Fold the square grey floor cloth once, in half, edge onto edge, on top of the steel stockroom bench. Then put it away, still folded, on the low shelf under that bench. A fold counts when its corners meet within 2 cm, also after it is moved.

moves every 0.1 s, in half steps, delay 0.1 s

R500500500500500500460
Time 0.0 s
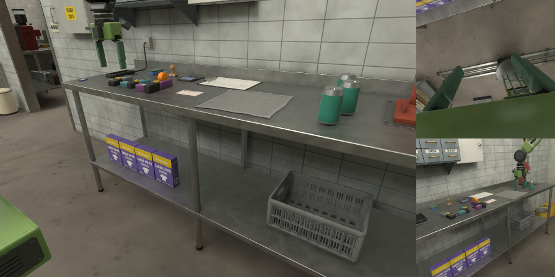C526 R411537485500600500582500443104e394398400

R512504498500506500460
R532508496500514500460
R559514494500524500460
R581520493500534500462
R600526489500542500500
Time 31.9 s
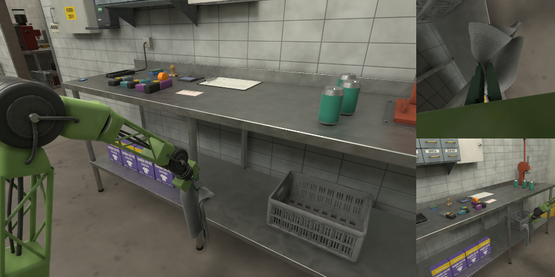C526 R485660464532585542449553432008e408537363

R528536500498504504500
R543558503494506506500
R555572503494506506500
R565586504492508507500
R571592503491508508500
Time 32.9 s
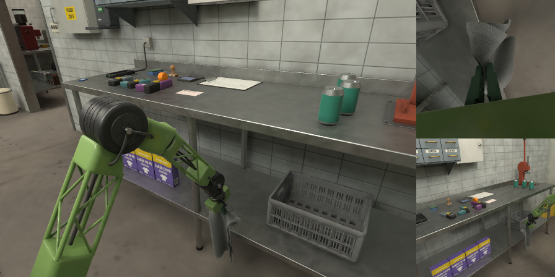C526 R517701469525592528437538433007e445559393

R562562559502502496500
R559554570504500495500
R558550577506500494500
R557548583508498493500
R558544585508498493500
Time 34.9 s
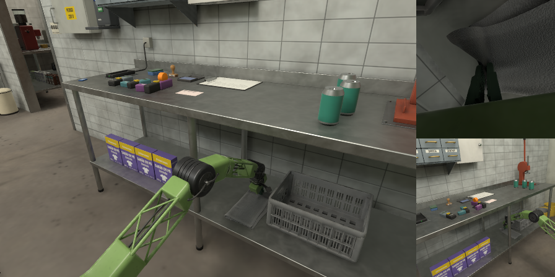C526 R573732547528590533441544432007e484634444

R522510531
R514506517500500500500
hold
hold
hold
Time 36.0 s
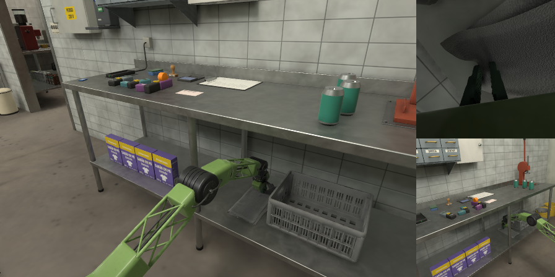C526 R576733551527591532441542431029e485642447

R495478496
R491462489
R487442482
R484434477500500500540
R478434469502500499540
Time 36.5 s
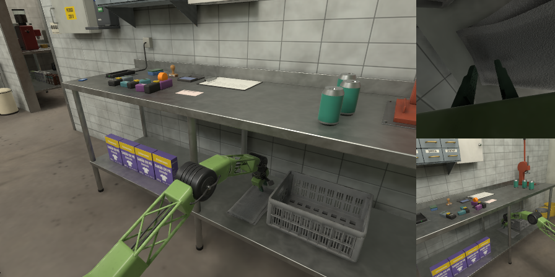C526 R574723548527591532441542431036e483631443

R468442461502500499540
R454450443502500499540
R443456429502500499540
R438454420503500498531
R433458416503500498500
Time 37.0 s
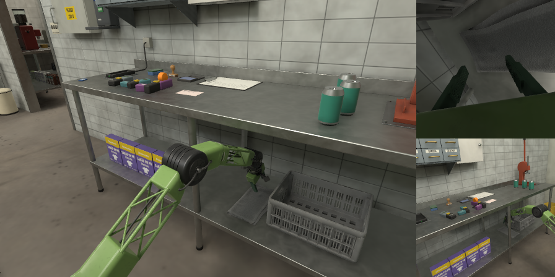C526 R562708533529589534441545432094e472602430

R431456415502502496500
R431458415501502497500
R431458415502500499500
R431458415502500499500
R431458415503500498500
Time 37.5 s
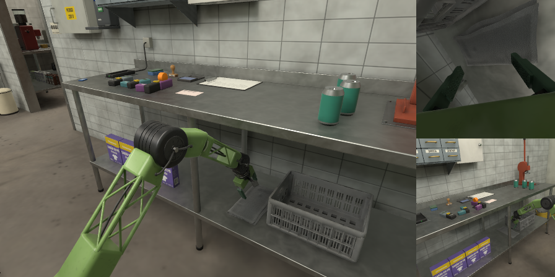C526 R544697509532587537442549435104e457576412

R432458417503500498500
R438462425502502499500
R446468434501502497500
R461476451
R472482468
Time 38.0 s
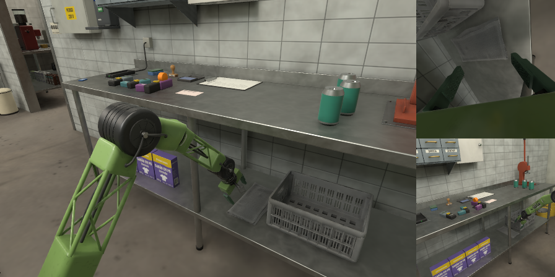C526 R527686489535585540443553437104e444560396

R486492483
hold
hold
hold
hold
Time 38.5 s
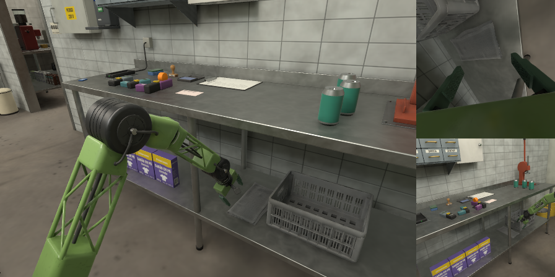C526 R525685485535585539443553437104e442558394

hold
hold
hold
hold
hold
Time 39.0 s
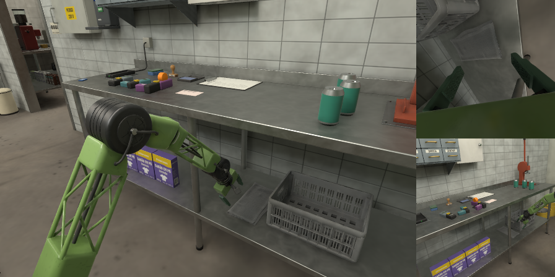C526 R525685485535585539443553437104e442558394

hold
hold
hold
hold
hold
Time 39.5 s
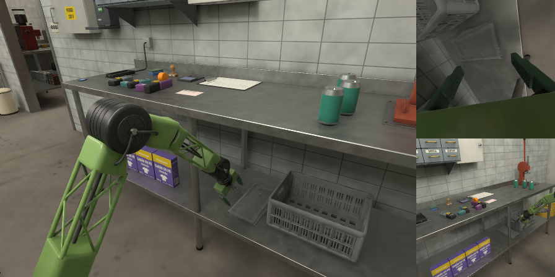C526 R525685485535585539443553437104e442558394

done
